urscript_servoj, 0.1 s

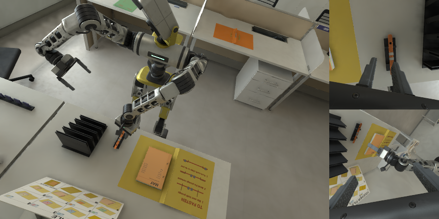R joints 135 10 129 103 64 106 60, 369 -317 334, 17 87 -46, -69 43 58, 110. L joints 111 -7 -138 81 -58 40 50, 469 -42 118, 13 -9 -99, -32 -95 5, 30. Torso joints 462. Base. Camera 910 161 1064, -59 -3 -80, -29 94 17
servoj([2.3626, 0.1722, 2.2563, 1.7930, 1.1116, 1.8498, 1.0501]) # right
rq_move(0) # right
servoj([1.9330, -0.1277, -2.4154, 1.4106, -1.0147, 0.7058, 0.8697]) # left
rq_move(186) # left
set_torso([0.462])
set_base([0.000, 0.000, 0.0000])

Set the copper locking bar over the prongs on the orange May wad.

servoj([1.8477, -0.1716, -2.3614, 1.2858, -1.0144, 0.8442, 0.9767]) # left
set_base([0.000, 0.000, 0.0003])
